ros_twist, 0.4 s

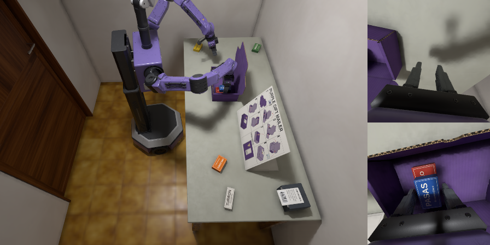R 550 -182 45, 0 0 -100, 17 98 0, 66. L 543 123 117, 34 -6 -94, 17 99 0, 37. Base. Camera 113 -1143 1193, 7 53 -85, 99 -16 -1

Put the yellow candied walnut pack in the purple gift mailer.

right_twist: {linear: {x: -0.011, y: -0.024, z: 0.130}, angular: {x: 0.00, y: 0.00, z: 0.00}}
right_gripper: {position: 0.066}
left_twist: {linear: {x: -0.036, y: 0.082, z: -0.004}, angular: {x: 0.00, y: 0.00, z: 0.51}}
left_gripper: {position: 0.085}
cmd_vel: {linear: {x: 0.000, y: 0.000}, angular: {z: 0.000}}
